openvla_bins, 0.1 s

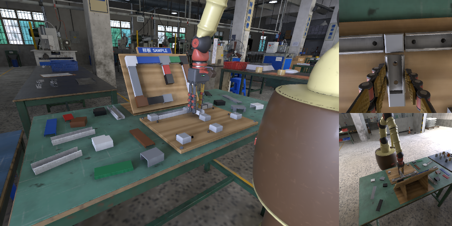R 127 -28 794, -2 93 36, 83 -18 52, 35. Base. Camera 307, 2 -93 -36

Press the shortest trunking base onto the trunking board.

128 131 130 128 128 128 0 128 128 128
